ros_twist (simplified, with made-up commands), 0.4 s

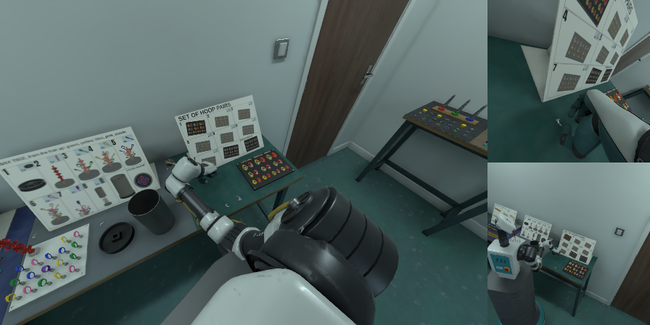R 497 -303 27, 0 0 -100, 34 -94 0, 4, tips 18 33 107, 18 61 108, 6 43 74, -10 40 66, -21 39 60. Base. Head -48 47. Camera 48 -63 664, 45 -51 -74, -75 -66 1

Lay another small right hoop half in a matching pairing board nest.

twist: {linear: {x: -0.003, y: 0.000, z: -0.029}, angular: {x: 0.00, y: 0.00, z: 0.02}}
gripper: {position: 0.004}
thumb: {thumb_x: 0.000, thumb_y: 0.000, thumb_z: 0.000}
index: {index_x: 0.000, index_y: 0.000, index_z: 0.000}
middle: {middle_x: 0.000, middle_y: 0.000, middle_z: 0.000}
ring: {ring_x: 0.000, ring_y: 0.000, ring_z: 0.000}
little: {little_x: 0.000, little_y: 0.000, little_z: 0.000}
cmd_vel: {linear: {x: 0.000, y: 0.000}, angular: {z: 0.000}}
head: {pan: 0.00, tilt: 0.00}
